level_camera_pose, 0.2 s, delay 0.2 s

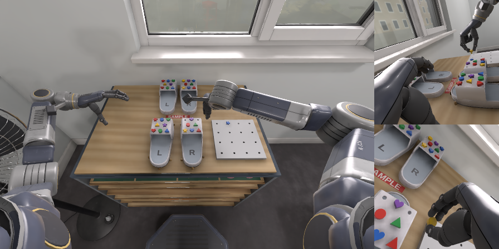R 88 488 439, 1 100 1, 0 -1 100, 12, tips 16 31 125, 24 58 126, 6 59 125, -10 41 62, -21 39 57. L -298 466 433, 65 76 -8, -67 52 -52, 96, tips 15 23 117, 21 -116 118, 4 -117 119, -12 -117 115, -28 -114 95. Base. Head 0 52. Camera 622, 0 79 61, 100 0 0
R522622360501600501500499600012t500500500i500500500m500500500r500500500l500500500 L425616358565576492433552448096t500500500i500500500m500500500r500500500l500500500 B500500500 E500500

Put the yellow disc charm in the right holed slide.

R502623362501600501500499600000t501505499i500497499m500499499l501500500 L425617358565576492433553448096i500499499
